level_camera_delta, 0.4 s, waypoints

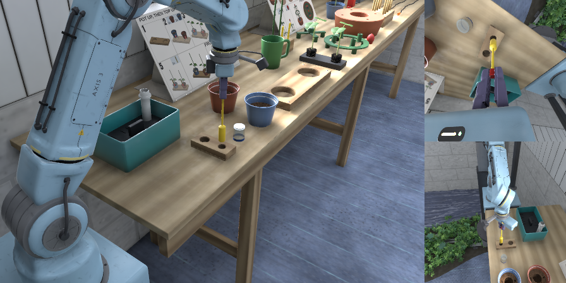R 31 437 887, -1 100 0, 7 0 -100, 8. Base. Camera 626, 0 55 84, 100 -1 0

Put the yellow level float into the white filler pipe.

R450430530500500500492 B500500500
